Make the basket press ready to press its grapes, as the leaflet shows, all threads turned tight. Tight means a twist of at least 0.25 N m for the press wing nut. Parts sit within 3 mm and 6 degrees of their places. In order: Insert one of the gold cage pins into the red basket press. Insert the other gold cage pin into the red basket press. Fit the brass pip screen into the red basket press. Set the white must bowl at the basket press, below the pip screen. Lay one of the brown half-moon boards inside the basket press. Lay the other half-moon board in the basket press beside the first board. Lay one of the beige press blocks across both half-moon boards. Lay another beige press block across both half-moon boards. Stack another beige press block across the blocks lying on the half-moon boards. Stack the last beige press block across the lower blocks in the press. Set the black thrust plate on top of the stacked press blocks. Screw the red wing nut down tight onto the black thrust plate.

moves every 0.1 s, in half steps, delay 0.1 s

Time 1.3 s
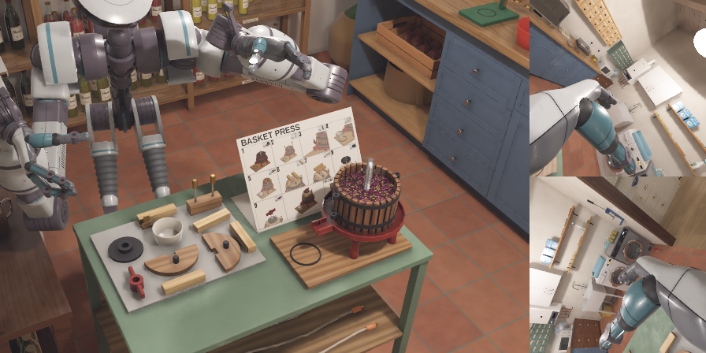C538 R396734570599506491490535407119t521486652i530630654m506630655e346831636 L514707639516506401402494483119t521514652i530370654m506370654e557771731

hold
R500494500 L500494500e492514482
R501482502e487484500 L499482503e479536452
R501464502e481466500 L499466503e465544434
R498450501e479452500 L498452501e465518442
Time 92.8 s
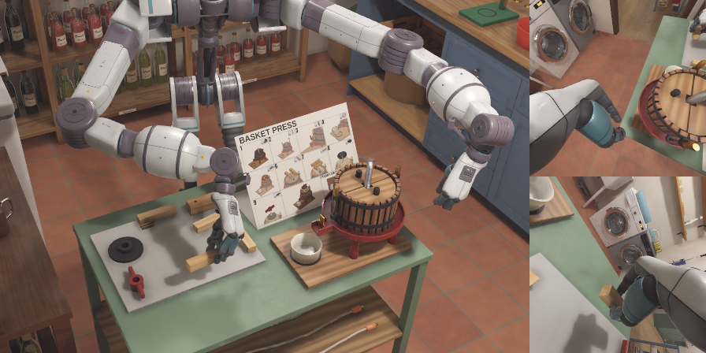C538 R478825594456586475549500413010t521536653i524578655m509554581e377766659 L631792620485585550529455585003t521459653i524424655m509446593e610734718

R598420551501470502500e549470476
R597418556500458500500m500502498e536464480
R594422559500450500500e526462482
R594422561500444500500e520460483
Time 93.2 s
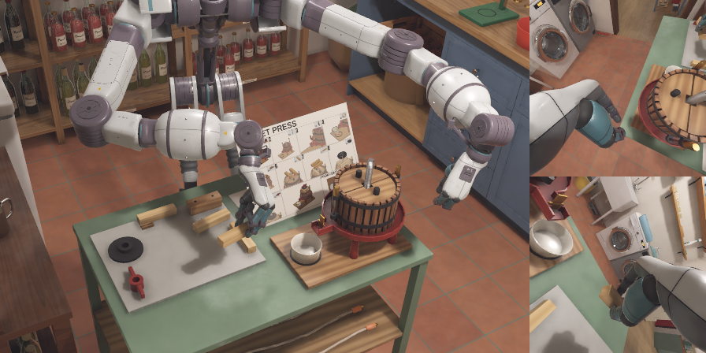C538 R498809604460586467564500423010t521536653i524578655m509555579e387760654 L630792620485585550529455585003t521459653i524424655m509446593e610734718

R592422561502440499500e519458486
R593424563501438497500e519460486
R591428564501436497500e519460488
R592436566501436497500e526462488
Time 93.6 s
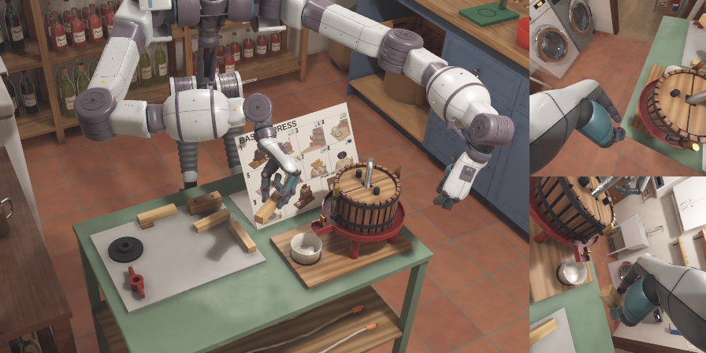C538 R518793616476585454589501455011t521536653i524578655m509556578e392752650 L630792620485585550529455585003t521459653i524424655m509446593e610734718

R594436565501436497500e532460488
R599448568504436499500e545466488
R604458566504436499500e555472489
R612476557501440497500t505524493e571482492
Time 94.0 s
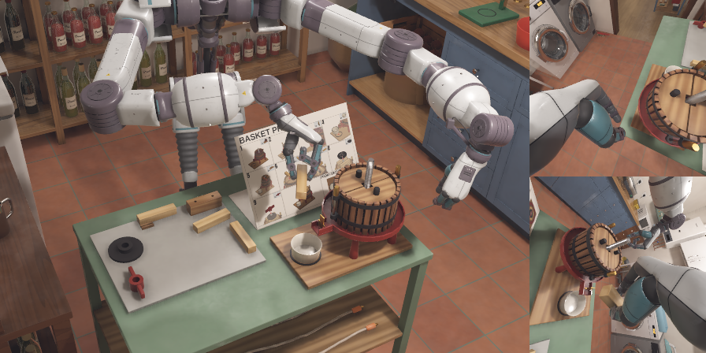C538 R537782629498585448600501497011t521536653i524578655m509556578e399744648 L630792620485585550529455585003t521459653i524424655m509446593e610734718

R617502547501444497500e581496498
R613530532501452497500e585512503
R598548513501460497500e578522507
R572556503501472497500
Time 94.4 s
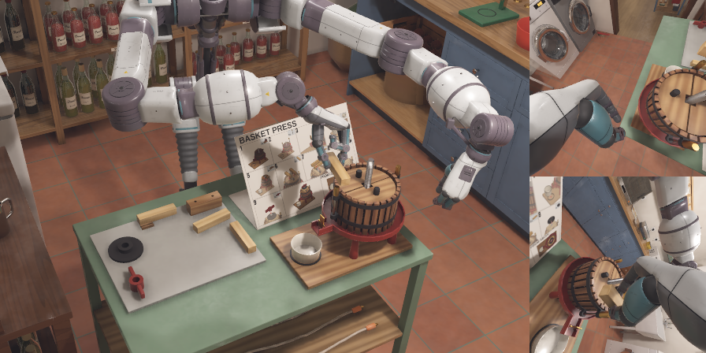C538 R561780639517586451594501535011t522536653i524578655m509556578e415742647 L630792620485585550529455585003t521459653i524424655m509446593e610734718

R545552496501484497500
R520538498
hold
R500504500
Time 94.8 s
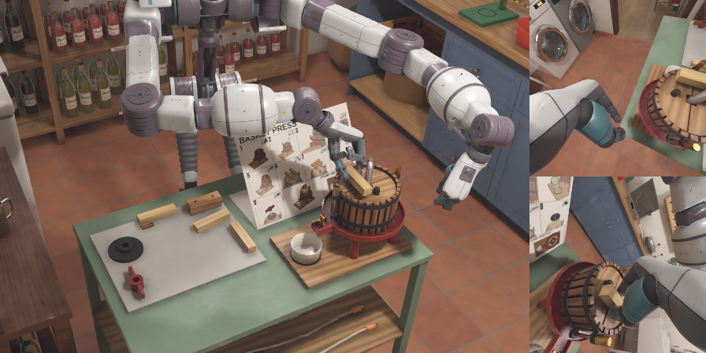C538 R572790640524586455588500547011t523536653i524578655m509556578e424747649 L631792620485585550529455585003t521459653i524424655m509446593e610734718

hold
hold
hold
R500500500
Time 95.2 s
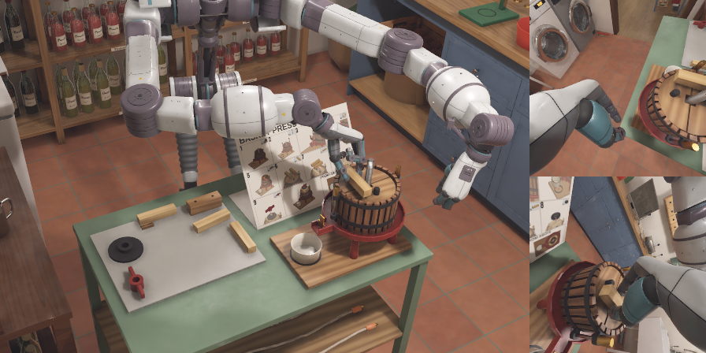C538 R572791640524586455588500547011t523536653i524578655m509556578e424748649 L630792620485585550529455585003t521459653i524424655m509446593e610734718

R502502499
R506506500499498498500
R508512500499498496500
R508516500
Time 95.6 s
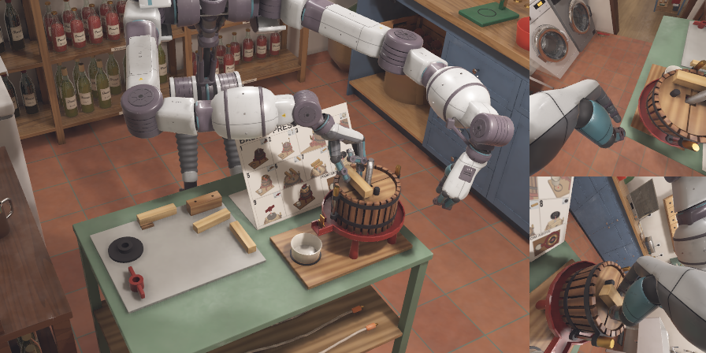C538 R573792640525585455588499548011t523536653i524578655m509556578e424748649 L630792620485585550529455585003t521459653i524424655m509446593e610734718

R504516499
R503512501
R500508500
hold
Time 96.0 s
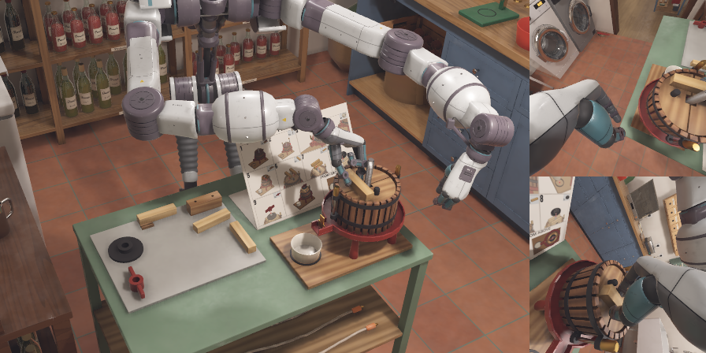C538 R574795640526585454588499548011t523536653i524578655m509556578e424751649 L630792620485585550529455585003t521459653i524424655m509446593e610734718

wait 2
R500502500t502518495i502482494
R500504500t501506499i501494499
R500502500t500499500i501500500
Ri500501500
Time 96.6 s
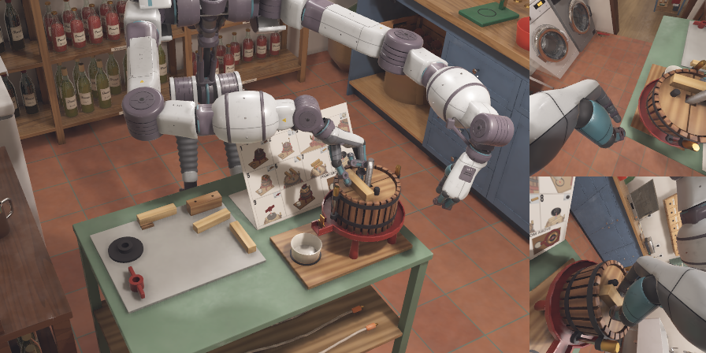C538 R574795640526585454588499548011t522536653i523578655m509556578e424751650 L630792620485585550529455585003t521459653i524424655m509446593e610734718

R500500500t501499500
R500496500i500500499
R492474500t501497500i500502500
R478456503t500494500i499507500m500498503
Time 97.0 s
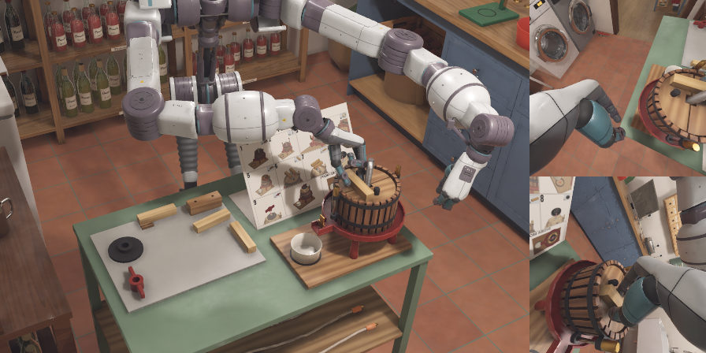C538 R574795640526585454588499548015t523533654i523580655m509556578e424751649 L630792620485585550529455585003t521459653i524424655m509446593e610734718

R436454503506498500500t499494500i499508500m500499507e438474490
R393472498513498500500t499498500i499504500m500500507e395488493
R365500484518498498500m500500508e368510501
R362528474520496498500m500500507e368528512
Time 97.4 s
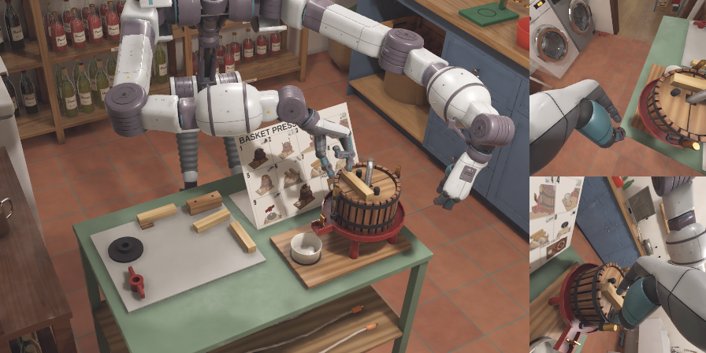C538 R559787640527587459587496549023t522528654i522587655m509555585e413747648 L631792620485585550529455585003t521459653i524424655m509446593e610734718

R371556469520496502500m500498505e380534519
R380570471514498506500m500499504e396532524
R388580476510500512500m500500502e412526526
R389586480507502515500m500501502e420520525
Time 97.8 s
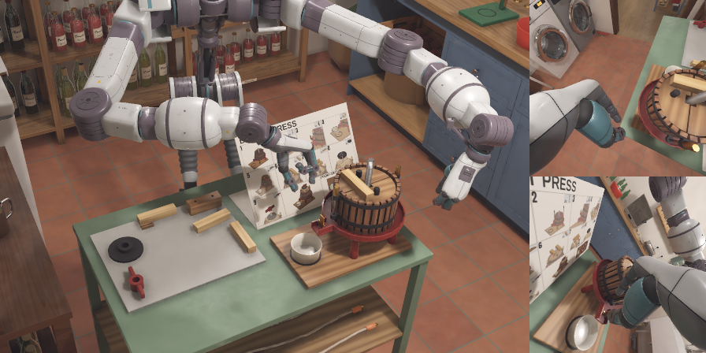C538 R534798635526591469587492549021t522529654i522587655m509554592e389753651 L630792620485585550529455585003t521459653i524424655m509446593e610734718

R390590488505502517500e426518525
R389594495505502515500e425520530
R392590502e420522538
R392590511
